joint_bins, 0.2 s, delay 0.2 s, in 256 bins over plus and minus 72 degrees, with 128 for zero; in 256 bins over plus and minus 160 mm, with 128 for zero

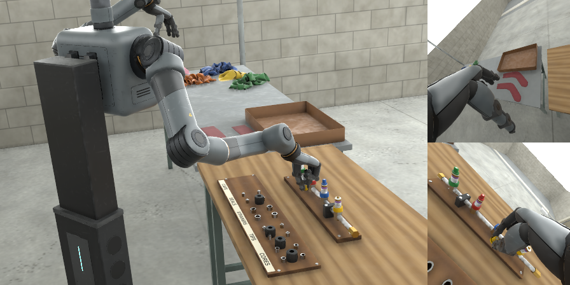R joints -32 38 3 111 13 -47 42, 379 -501 105, 0 -1 -100, 87 -49 1, 0, tips 16 35 124, 24 58 125, 6 45 65, -13 42 58. L joints 48 66 -19 123 63 -97 51, 560 230 531, 0 0 -100, -100 0 0, 96, tips 17 13 122, 29 -106 123, 6 -107 125, -18 -107 121. Torso joints 875. Base. Camera -1036 -1279 841, 73 59 -34, 61 -79 -7

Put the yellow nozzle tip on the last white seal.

129 130 135 121 134 128 128 0 128 128 128 128 128 128 128 128 128 128 128 128 128 128 128 128 128 128 128 255 128 128 128 128 128 128 128 128 128 128 128 128 128 128 128 128
